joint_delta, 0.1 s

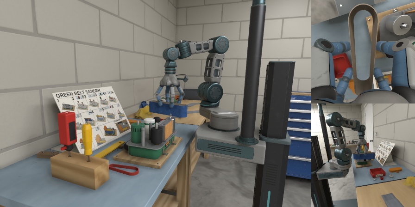R joints 50 -95 -15 124 1 71 9, 343 48 189, 0 0 -100, 81 58 0, 77, tips 0 -48 157, 49 0 158, 0 48 158, -48 0 157. Torso joints 573. Base. Camera -93 1059 370, 45 -88 -17, -89 -46 1

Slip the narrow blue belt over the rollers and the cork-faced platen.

R473463516425482559701485t500503499i496500499m500496499r504500499 B500500500
